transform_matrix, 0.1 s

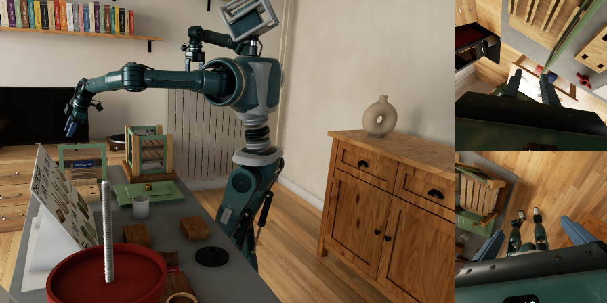R 397 -126 460, 0 0 -100, 0 -100 0, 110. L 634 439 237, 43 14 -89, -82 48 -32, 35. Base. Camera -609 1411 593, 44 -85 -27, -88 -47 6
right matrix: 1.000 0.000 0.000 0.397 0.000 -1.000 0.000 -0.126 0.000 0.000 -1.000 0.460; gripper: 0.110
left matrix: -0.383 -0.816 0.432 0.634 -0.864 0.482 0.144 0.439 -0.326 -0.319 -0.890 0.237; gripper: 0.035
base: 0.000 0.000 0.000

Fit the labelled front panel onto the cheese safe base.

left matrix: -0.482 -0.824 0.297 0.624 -0.833 0.536 0.136 0.438 -0.271 -0.182 -0.945 0.229
